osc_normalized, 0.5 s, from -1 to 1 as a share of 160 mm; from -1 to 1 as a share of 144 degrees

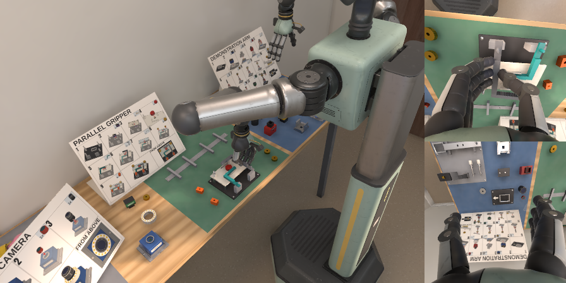R 446 -188 343, 0 0 -100, 0 100 0, 126, tips 0 -75 145, 23 74 147, 0 74 147, -23 74 147. L 312 260 85, 0 1 -100, -1 100 1, 5, tips 0 13 144, 23 -10 146, 0 -10 146, -23 -10 146. Base. Camera -354 990 1098, 56 -49 -67, -71 -69 -9

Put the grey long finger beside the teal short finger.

[0.000, 0.000, 0.000, 0.000, 0.000, 0.000, -1.00, 0.000, 0.000, 0.000, 0.000, 0.000, 0.000, 0.000, 0.000, 0.000, 0.000, 0.000, 0.000, 0.006, 0.002, -0.005, 0.000, 0.000, 0.000, 1.00, 0.000, 0.005, 0.007, 0.000, 0.009, -0.004, 0.000, 0.000, 0.000, 0.000, 0.000, 0.000, 0.000, 0.000, 0.000]
